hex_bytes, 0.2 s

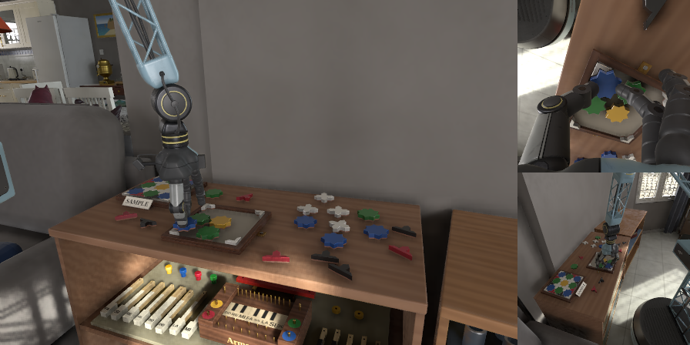R -199 363 800, 0 100 1, -1 -1 100, 27, tips 0 -20 176, 30 95 176, 0 30 179, -30 95 176. Base. Camera 422, -1 31 95, 100 4 0

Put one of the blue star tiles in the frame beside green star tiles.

8027FD8357F37FE7FFEBE800800800800800800800800800800800800800800800
